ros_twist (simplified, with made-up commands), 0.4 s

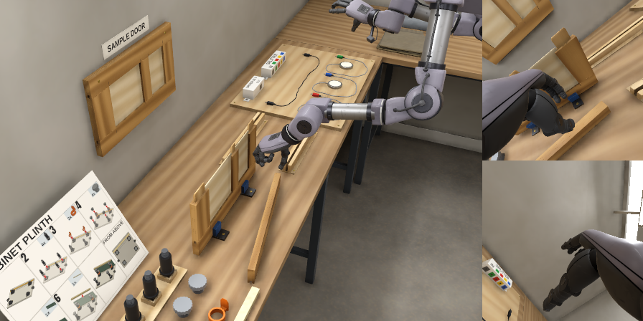R 391 -295 1224, 57 -59 -57, 76 12 64, 96, tips 15 -12 123, 26 105 124, 5 106 125, -16 106 122, -40 102 103. L 413 427 1007, 1 0 -100, -100 0 -1, 44, tips 15 -18 124, 23 -77 125, 5 -76 125, -11 -40 66, -27 -38 59. Base. Camera -10 1694 2010, 31 -74 -60, -92 -39 1

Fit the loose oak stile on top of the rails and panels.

right_twist: {linear: {x: 0.000, y: 0.000, z: 0.000}, angular: {x: 0.00, y: 0.00, z: 0.00}}
right_gripper: {position: 0.096}
right_thumb: {thumb_x: 0.000, thumb_y: 0.000, thumb_z: 0.000}
right_index: {index_x: 0.000, index_y: 0.000, index_z: 0.000}
right_middle: {middle_x: 0.000, middle_y: 0.000, middle_z: 0.000}
right_ring: {ring_x: 0.000, ring_y: 0.000, ring_z: 0.000}
right_little: {little_x: 0.000, little_y: 0.000, little_z: 0.000}
left_twist: {linear: {x: -0.001, y: -0.002, z: -0.106}, angular: {x: 0.00, y: 0.00, z: 0.00}}
left_gripper: {position: 0.044}
left_thumb: {thumb_x: 0.000, thumb_y: 0.000, thumb_z: 0.000}
left_index: {index_x: 0.000, index_y: 0.000, index_z: 0.000}
left_middle: {middle_x: 0.000, middle_y: 0.000, middle_z: 0.000}
left_ring: {ring_x: 0.000, ring_y: 0.000, ring_z: 0.000}
left_little: {little_x: 0.000, little_y: 0.000, little_z: 0.000}
cmd_vel: {linear: {x: 0.000, y: 0.000}, angular: {z: 0.000}}
